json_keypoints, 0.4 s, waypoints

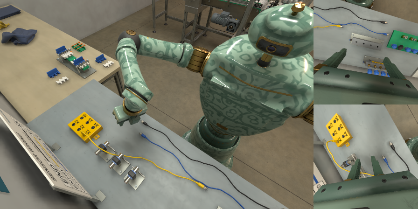R 510 -325 1002, 12 -36 -93, -92 31 -24, 32. L 539 221 1113, 0 0 -100, 0 100 0, 110. Base. Camera 682 -21 1531, -47 -38 -79, -61 79 -2
{"right": {"points": [496.3, -281.7, 1113.3, 534.0, -333.1, 1008.4, 486.6, -317.1, 996.2]}, "left": {"points": [539.0, 221.2, 1233.1, 538.8, 286.3, 1113.1, 538.9, 156.3, 1113.0]}, "base": [0.0, 0.0, 0.000]}

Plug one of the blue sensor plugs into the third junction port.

{"right": {"points": [475.8, -187.0, 1059.1, 506.2, -262.5, 967.2, 454.9, -260.3, 962.8]}, "left": {"points": [538.7, 221.0, 1233.1, 538.7, 286.1, 1113.2, 538.7, 156.1, 1113.1]}, "base": [0.1, 0.0, 0.000]}
